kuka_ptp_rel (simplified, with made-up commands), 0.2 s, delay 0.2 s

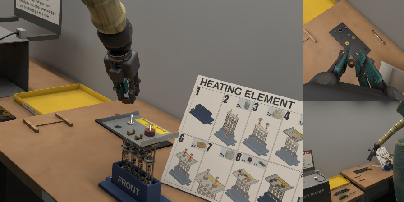R joints 135 20 28 105 125 17 13, 825 -64 176, 41 33 -85, 62 -79 -1, 23. Torso joints 595. Camera 169 -1254 646, 49 80 -34, 86 -50 9

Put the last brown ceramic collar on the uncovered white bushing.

PTP_REL {A1 5.04, A2 -1.97, A3 -5.59, A4 3.23, A5 1.42, A6 -2.23, A7 5.79}
GRIP(16.9)
